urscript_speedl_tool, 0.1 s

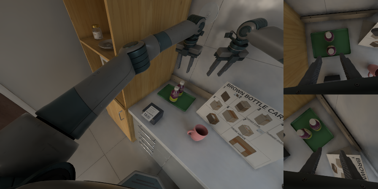R 454 373 536, 0 98 19, 100 0 -3, 56. L 275 372 594, 12 98 14, 72 0 -69, 56. Base. Head 12 46. Camera 695, 0 72 69, 100 0 0

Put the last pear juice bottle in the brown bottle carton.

speedl(in_tool([0.000, 0.000, 0.000, 0.00, 0.00, 0.00]), a=5) # right
rq_move(144) # right
speedl(in_tool([-0.013, 0.001, 0.130, 0.00, 0.00, 0.00]), a=5) # left
rq_move(143) # left
set_base([0.000, 0.000, 0.00])
set_head([0.00, 0.00])
